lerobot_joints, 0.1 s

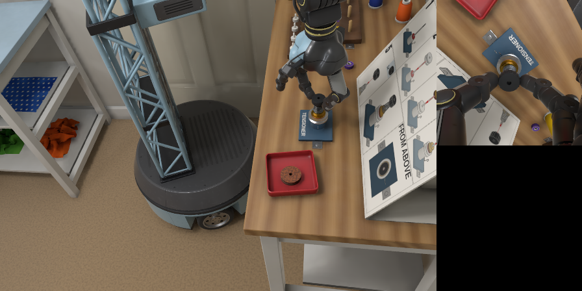R joints 36 37 -37 108 31 45 156, 340 -566 103, 0 0 -100, -41 91 0, 29, tips 0 -28 176, 30 95 176, 0 25 178, -30 99 175. Torso joints 524. Camera 74 -1185 767, 1 65 -76, 96 -22 -17
{"j1.pos": 35.8, "j2.pos": 37.2, "j3.pos": -36.5, "j4.pos": 108.1, "j5.pos": 31.0, "j6.pos": 44.6, "j7.pos": 156.4, "grip.pos": 19, "thumb_x.pos": 0.0, "thumb_y.pos": -27.5, "thumb_z.pos": 176.0, "index_x.pos": 30.3, "index_y.pos": 95.0, "index_z.pos": 175.9, "middle_x.pos": 0.0, "middle_y.pos": 24.8, "middle_z.pos": 178.2, "ring_x.pos": -30.3, "ring_y.pos": 99.0, "ring_z.pos": 175.1, "t1.pos": 524.0}

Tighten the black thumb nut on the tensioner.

{"j1.pos": 37.8, "j2.pos": 36.3, "j3.pos": -33.8, "j4.pos": 108.3, "j5.pos": 28.7, "j6.pos": 43.8, "j7.pos": 146.7, "grip.pos": 20, "thumb_x.pos": 0.0, "thumb_y.pos": -28.5, "thumb_z.pos": 176.0, "index_x.pos": 30.3, "index_y.pos": 94.7, "index_z.pos": 176.1, "middle_x.pos": 0.0, "middle_y.pos": 25.8, "middle_z.pos": 178.2, "ring_x.pos": -30.3, "ring_y.pos": 98.7, "ring_z.pos": 175.3, "t1.pos": 524.0}
